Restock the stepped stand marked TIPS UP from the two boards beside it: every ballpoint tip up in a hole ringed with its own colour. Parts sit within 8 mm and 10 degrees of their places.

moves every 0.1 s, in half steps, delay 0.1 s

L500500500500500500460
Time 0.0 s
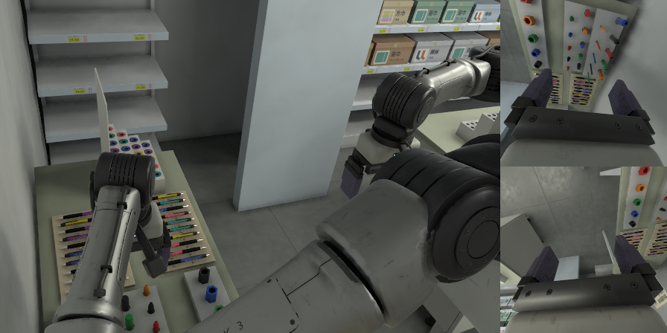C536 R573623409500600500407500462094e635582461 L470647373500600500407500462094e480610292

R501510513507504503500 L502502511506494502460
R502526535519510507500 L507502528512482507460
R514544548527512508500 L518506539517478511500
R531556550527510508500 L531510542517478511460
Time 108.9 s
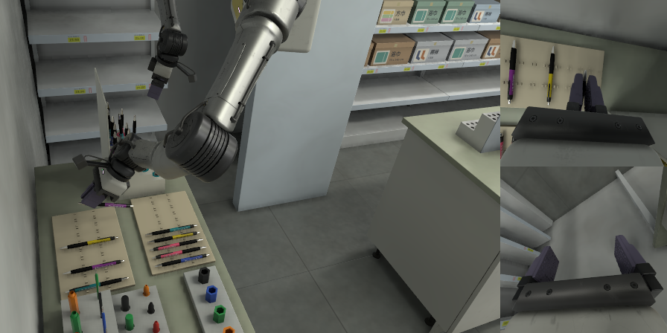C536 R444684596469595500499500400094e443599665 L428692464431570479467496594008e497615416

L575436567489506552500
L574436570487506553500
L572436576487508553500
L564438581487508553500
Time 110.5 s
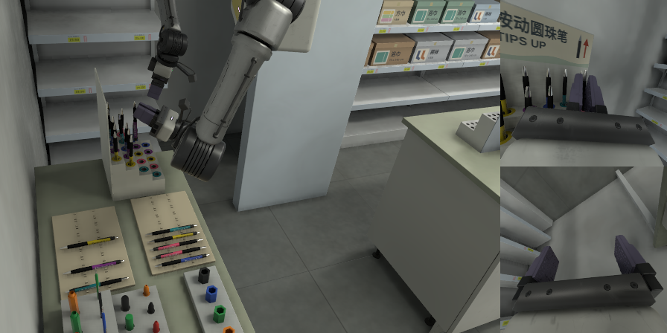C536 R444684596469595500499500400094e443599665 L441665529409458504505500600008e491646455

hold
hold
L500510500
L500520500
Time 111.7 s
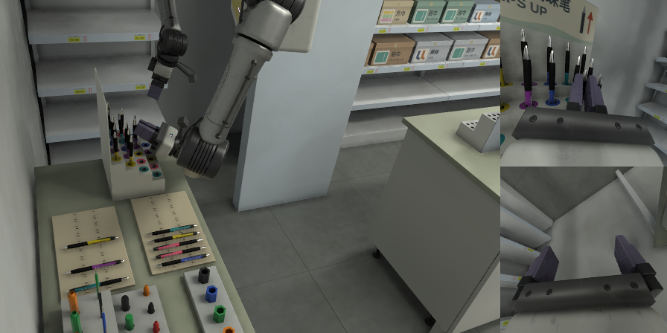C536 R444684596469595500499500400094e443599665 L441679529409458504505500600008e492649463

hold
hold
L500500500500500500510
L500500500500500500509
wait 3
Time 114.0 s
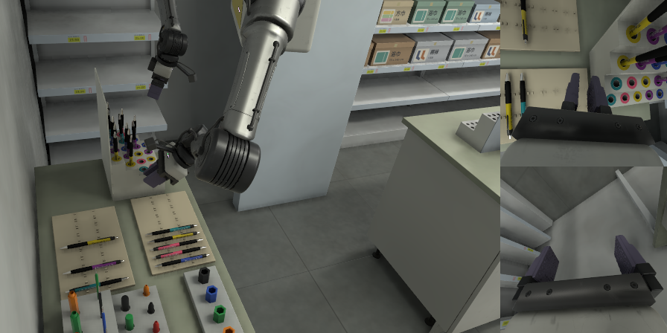C536 R443684596469595500499500400094e443599665 L458693483434575496480488597017e506621418

L537534424514492428500
L539530431513492430500
L536524437512494434500
L535520440511494436500
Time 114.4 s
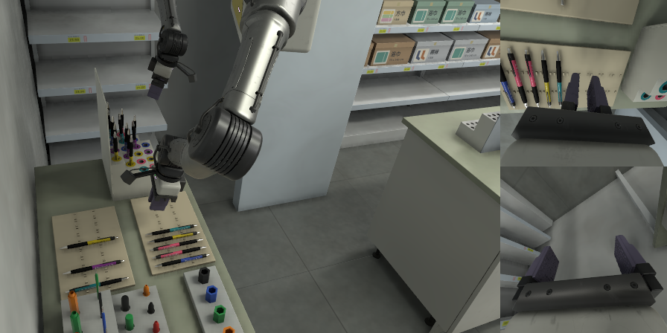C536 R444684596469595500499500400094e443599665 L466700467480598502470492595017e504606409

L534520442511494436500
L533518446512494440500
L523518462509496454500
L515520478507496470500
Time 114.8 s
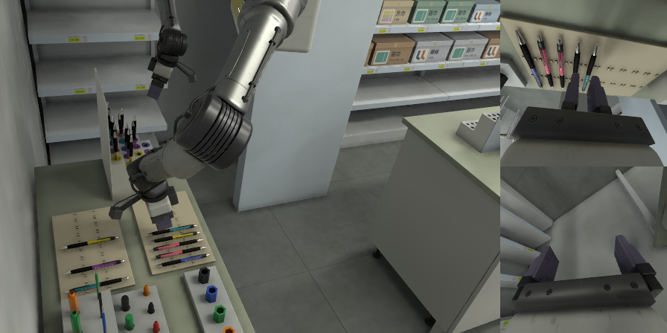C536 R443684596469595500499500400094e443599665 L473704455523597511463498593017e499600407

L510516491503498486500
hold
hold
hold
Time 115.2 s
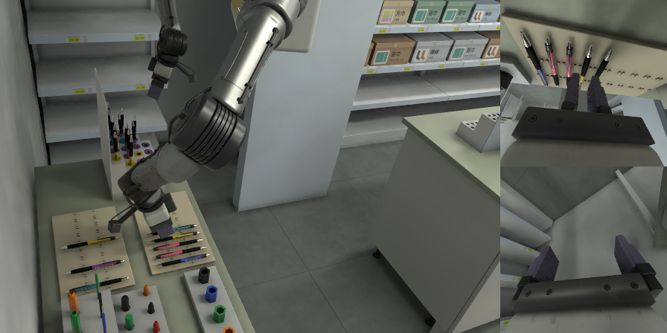C536 R443684596469595500499500400094e443599665 L474706453531594513462500593017e497601409

L500518500
L500532500499500497500
L501532503
L500524500500500500500
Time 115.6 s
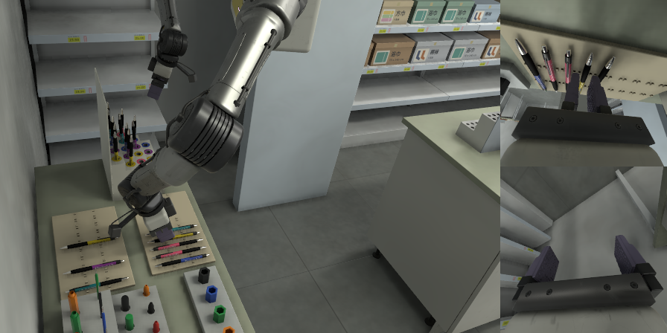C536 R443684596469595500499500400094e443599665 L474711454532594513462501593017e495604411

hold
L500504500
hold
hold
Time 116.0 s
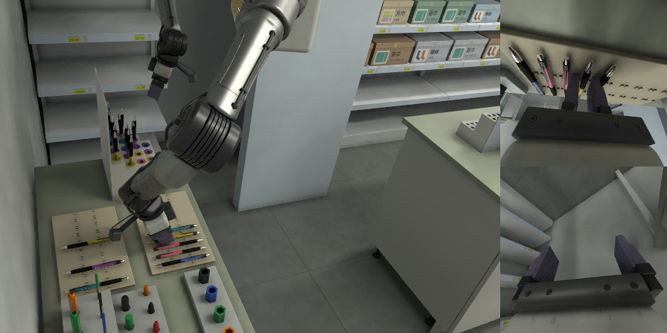C536 R443684596469595500499500400094e443599665 L474713454532594513462500593017e495606411

L500500500500500500483
hold
hold
hold
hold
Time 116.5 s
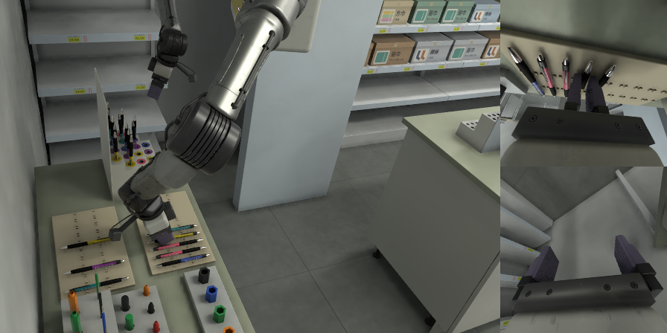C536 R443684596469595500499500400094e443599665 L474713454532594513462500593008e495606411

hold
L500496500
L500484500
L499468502499500502500
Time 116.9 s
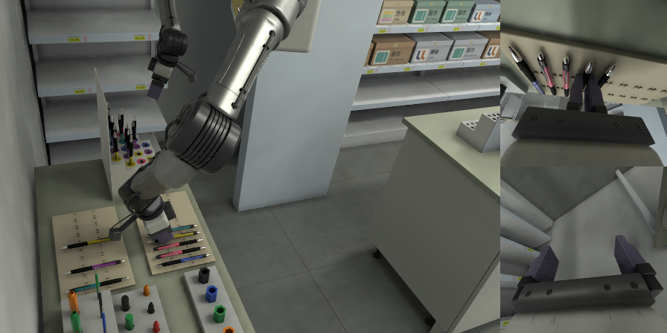C536 R443684596469595500499500400094e443599665 L474712454532594513462500593008e495605411

L496458511499502508500
L492454527498504516500
L486456548497508531500
L480456570495510543500
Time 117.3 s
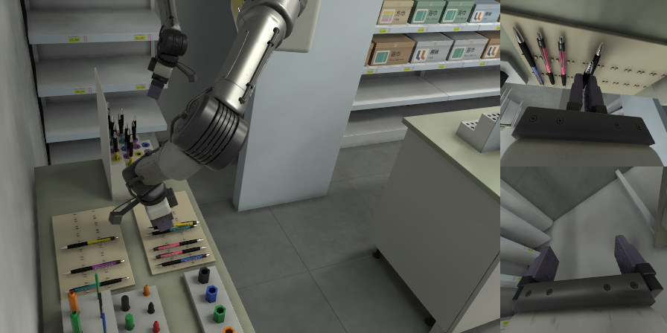C536 R443684596469595500499500400094e443599665 L473703457523597511464498593008e498601408

L477456583494512551500
L473452590494514555500
L472450592494514557500
L469448593491514559500
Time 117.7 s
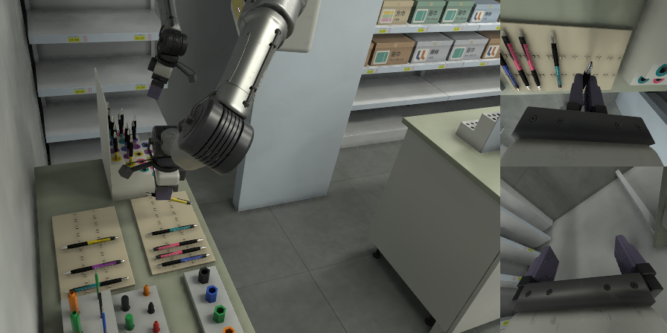C536 R443684596469595500499500400094e443599665 L468693475486599506476491597008e500603408

L466446592491512559500
L462444590493512559500
L458446589491512559500e470564553
L456450588490512560500e464566563
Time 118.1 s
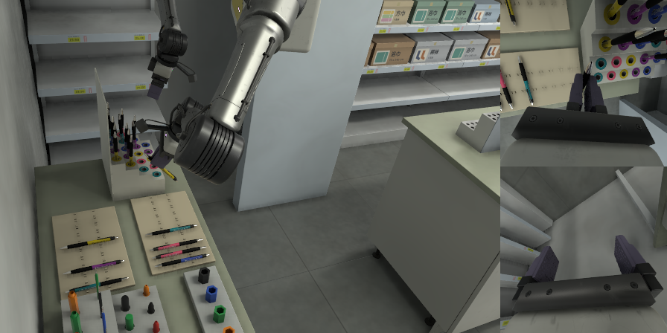C536 R443684596469595500499500400094e443599665 L461682495447585503489489599008e498614416

L449456586490512560500
L447462580488510560500
L451470569489508553500
L457480557491508546500
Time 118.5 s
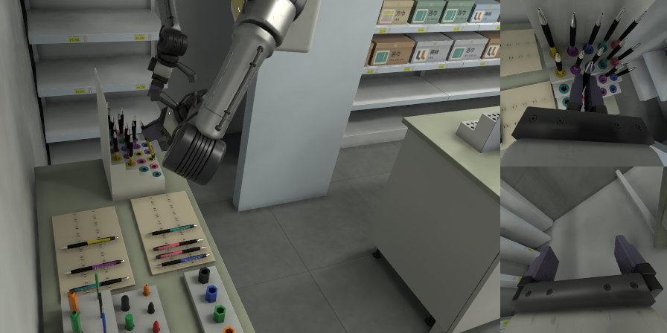C536 R444684596469595500499500400094e443599665 L450673513416554503500495600008e490628430

L469494538494506534500
L482504521497504520500
L492504510
L499502502499500502500
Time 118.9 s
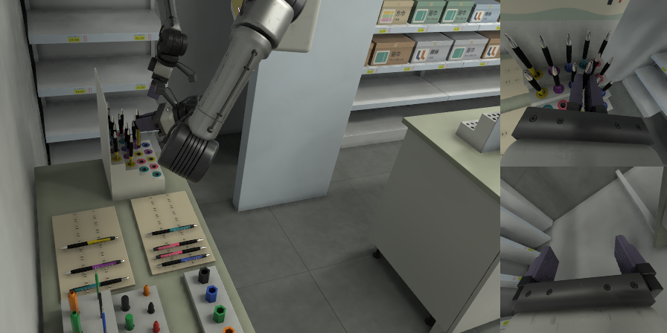C536 R444684596469595500499500400094e443599665 L444672520406535505505500600008e486634439

L500500500
L500500500
hold
L498510499
L498520499
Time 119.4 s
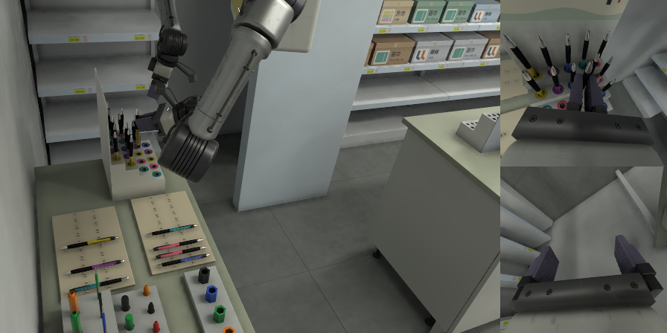C536 R443684596469595500499500400094e443599665 L444672520406535504504500600008e486634440

L500530500
L502538501e499506508
L500544500
L498544499
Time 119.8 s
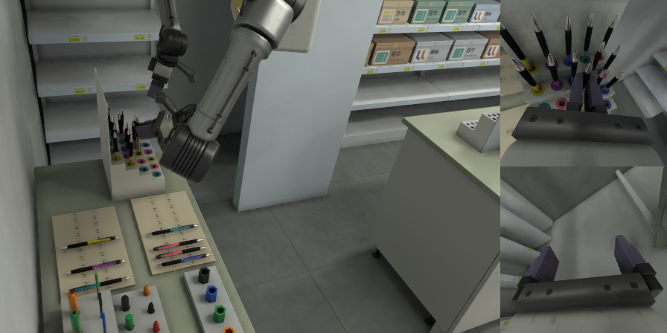C536 R444684596469595500499500400094e443599665 L444679520406535504505500600008e487636441

L500538500
L502528501
L500514500
hold
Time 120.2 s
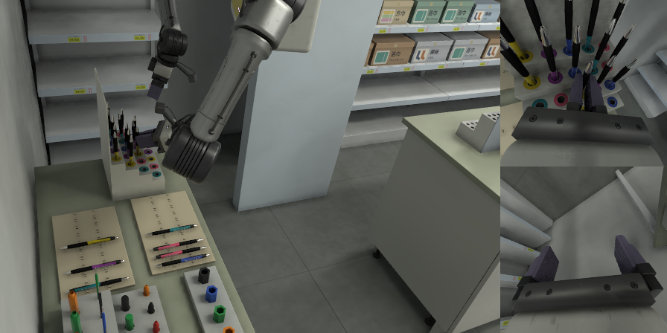C536 R444684596469595500499500400094e443599665 L444686520406535504504500600008e488638443

L501500498
hold
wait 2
L500500500500500500510
L500500500500500500509
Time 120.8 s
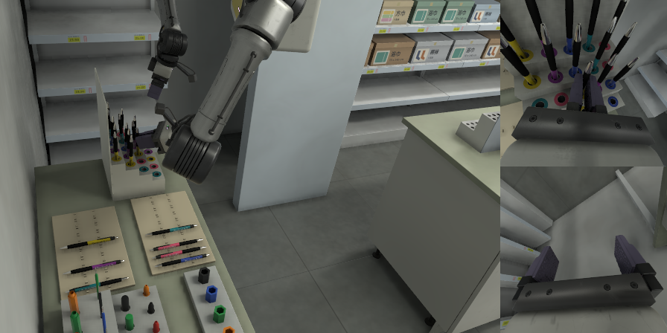C536 R443684596469595500499500400094e443599665 L444686520406535504504500600008e488638443

hold
hold
hold
hold
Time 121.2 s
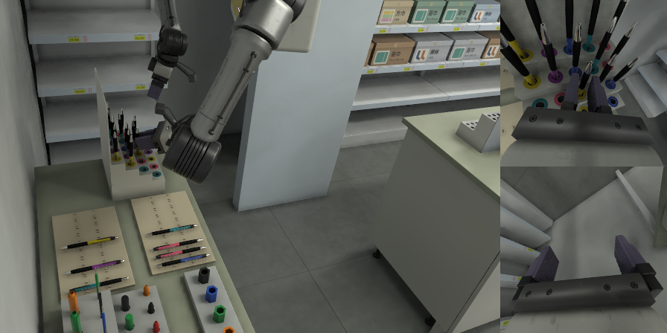C536 R443684596469595500499500400094e443599665 L444686520406535504504500600018e488638443

L509500499
L522500498
L533502491506494496500
L537504480515484493500
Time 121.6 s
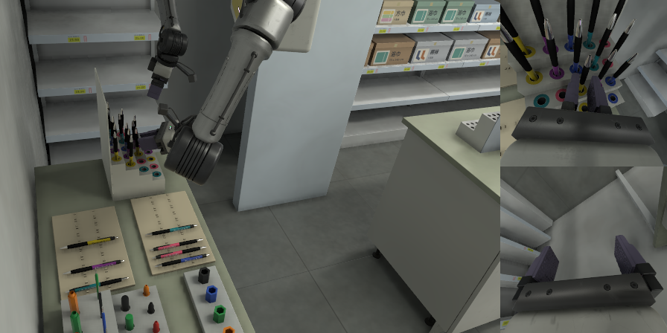C536 R443684596469595500499500400094e443599665 L447686520406535504504499600017e489638443

L534508466529470490500
L531512452542458486500e543504482
L530516443551450485500e544500478
L528516438554444486500
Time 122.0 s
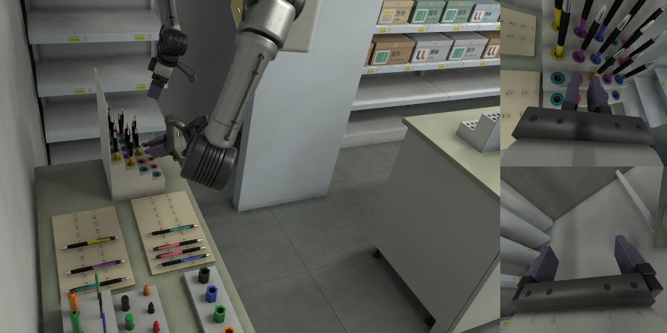C536 R444684596469595500499500400094e443599665 L454688512411544491479476595017e497639440

L528516438556444487500
L529518438558444487500
L529518438559444490500
L531518439559442490500
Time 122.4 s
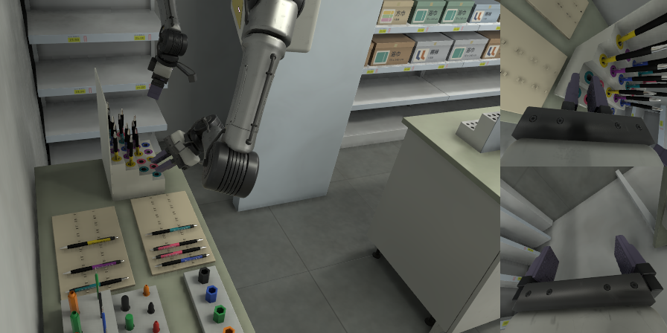C536 R443684596469595500499500400094e443599665 L461692496424561477438443554017e511637431

L532518442559442492500
L532518444558440494500e542470462
L532518444555440495500e537466463
L531516445555438497500
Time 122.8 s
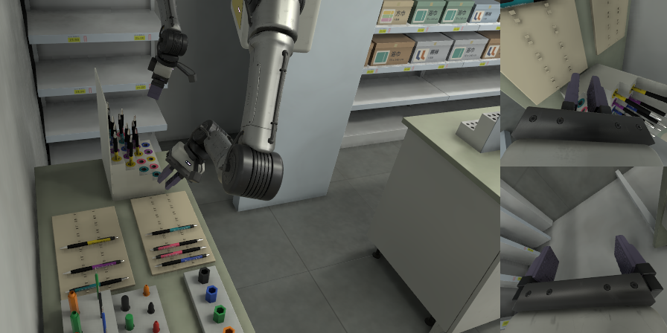C536 R444684596469595500499500400094e443599665 L467696486437574476424435502017e519632425

L531514445554436499500
L531514445551434500500
L530512447549432499500
L530512447547430500500
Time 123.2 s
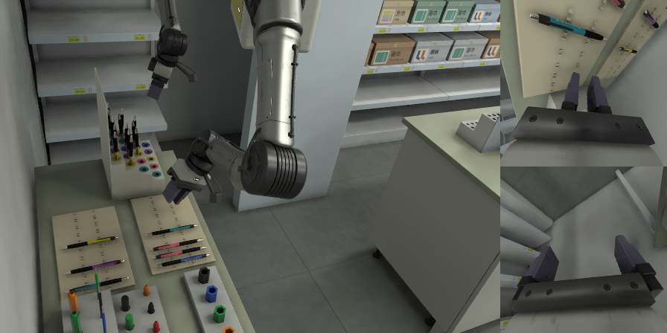C536 R443684596469595500499500400094e443599665 L475699472450584480441450437017e530622417

L528512447543428499500
L528510447541426498500e521462478
L528510448539426499500e518462479
L528510448537424499500
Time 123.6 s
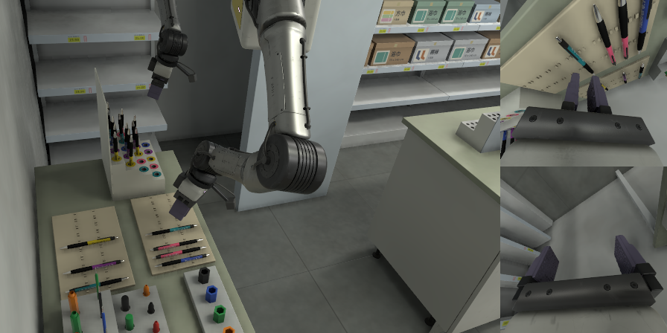C536 R443684596469595500499500400094e443599665 L480701462459590483479472406017e535616413

L528512455533428497500
L523514462528438500500
L517516472523452502500
L511518483514470503500
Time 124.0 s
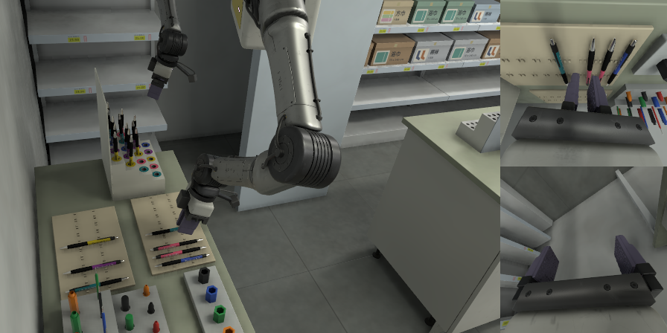C536 R443684596469595500499500400094e443599665 L486704453468594486527495404017e539610410

L506514489508484501500
hold
L499502497500498500500
hold
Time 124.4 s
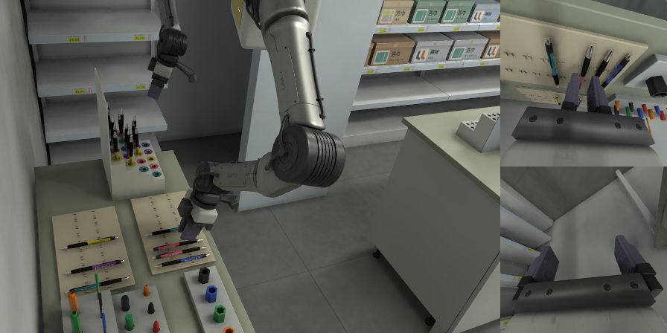C536 R443684596469595500499500400094e443599665 L487706451469594488538500407017e541609410

hold
L499516502
L499530502
L499530502
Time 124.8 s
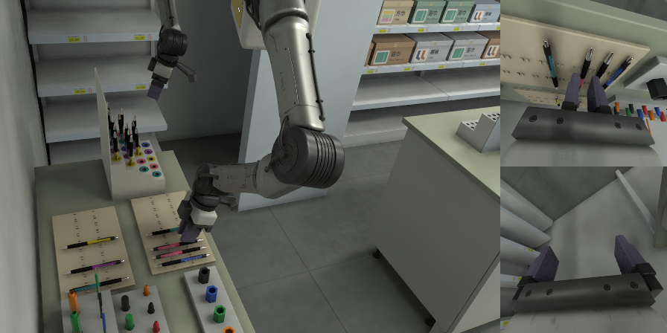C536 R443684596469595500499500400094e443599665 L487709451469594487538500408017e541610411

L500522500
L501512498
hold
hold
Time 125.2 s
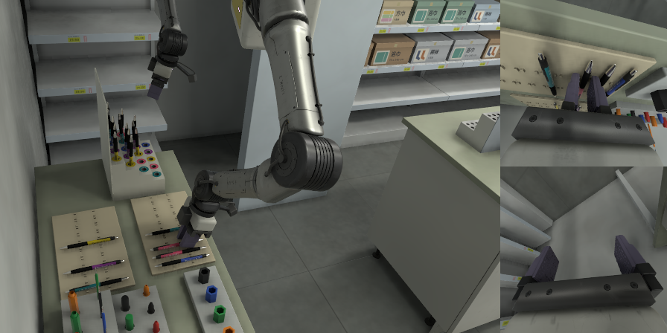C536 R443684596469595500499500400094e443599665 L487713451469594487538500408017e541614413

L500500500
L500500500500500500483
hold
hold
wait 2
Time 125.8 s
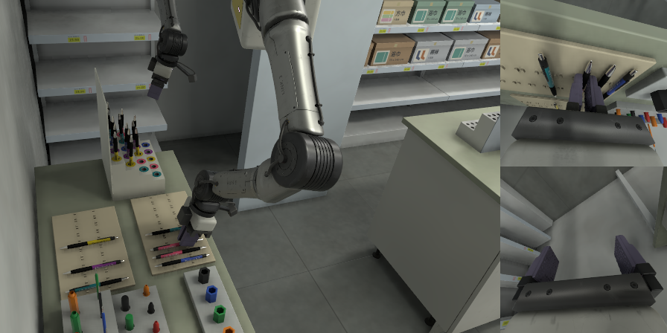C536 R443684596469595500499500400094e443599665 L487713451469594487538500408008e541614413

hold
L500498500
L500484500497502501500
L499468502497504501500
L495460507494514500500
L489458513487526500500
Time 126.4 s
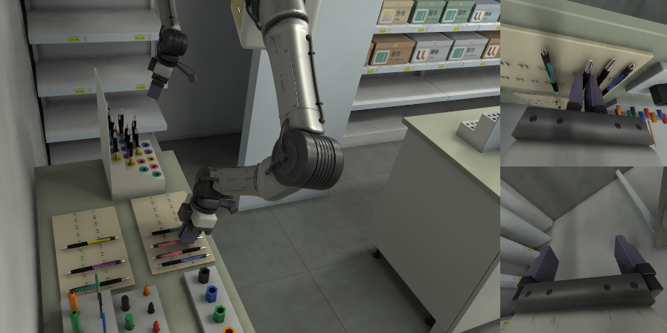C536 R444684596469595500499500400094e443599665 L487709452468594487537499407008e541612412

L482458525478544501500
L477462534470560500500e475504497
L472464541465570502500
L471464545463574503500
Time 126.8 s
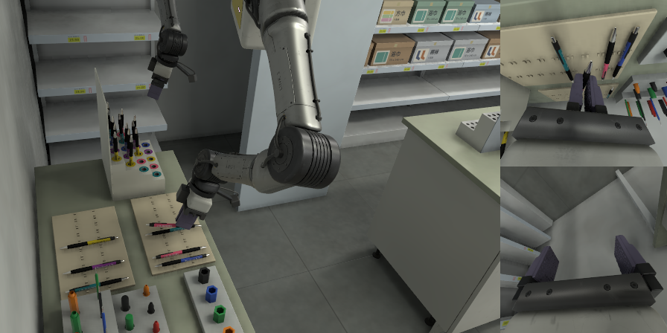C536 R444684596469595500499500400094e443599665 L483701456464592483507485401008e538610410

L472466545461572502500
L472466547459572502500
L470466546455570500500
L470466546453568500500
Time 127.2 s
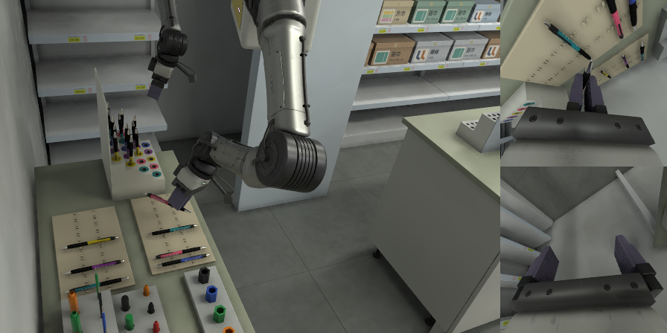C536 R444684596469595500499500400094e443599665 L477693466452585480456457421008e533615412

L467464548451566501500
L467464548448564502500e461532519
L467464549446564501500
L467466548444562502500
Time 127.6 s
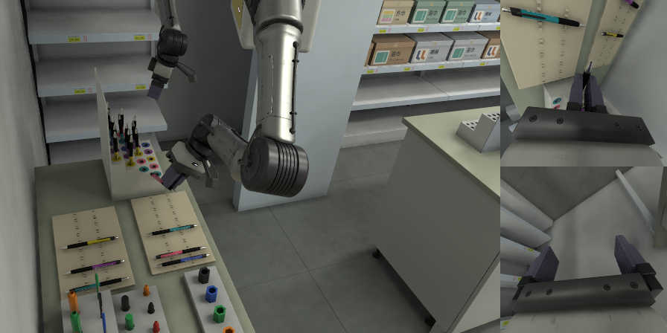C536 R444684596469595500499500400094e443599665 L470685476441577477429437470008e526621416

L467468549442560506500
L466468551441558508500
L463468552440556507500
L463472552440556507500e445520527
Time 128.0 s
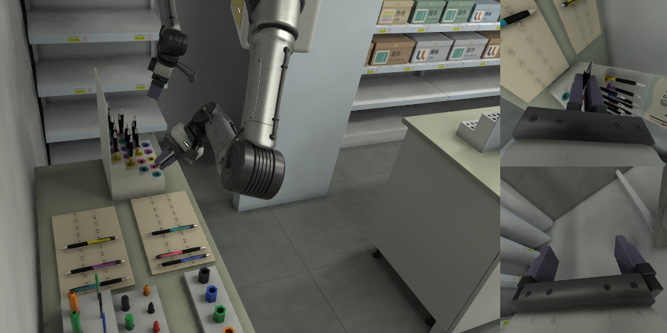C536 R444684596469595500499500400094e443599665 L462677489426563476434436539008e515630423

L465476553439558509500
L465480555439558509500
L466484556438556511500
L467486554439554514500
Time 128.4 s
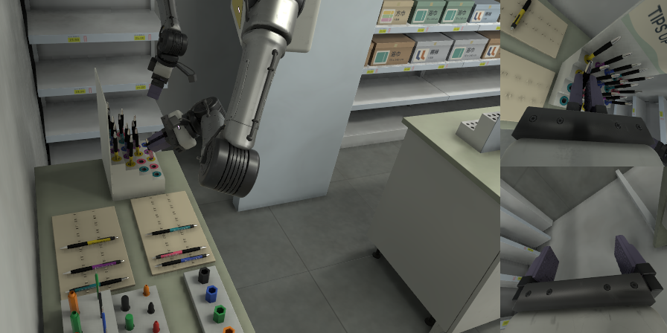C536 R443684596469595500499500400094e443599665 L455673499415550484459457581008e506632427

L471490549448550515500
L476496540457542512500e456492509
L485502529471530510500e467492507
L489506517482520508500
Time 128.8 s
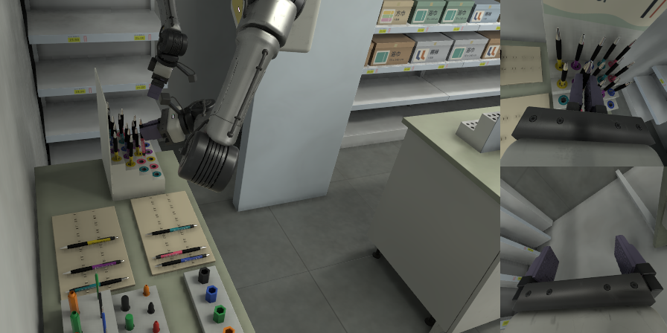C536 R444684596469595500499500400094e443599665 L449671510407536501499495600008e494632431

L497506507
hold
hold
hold
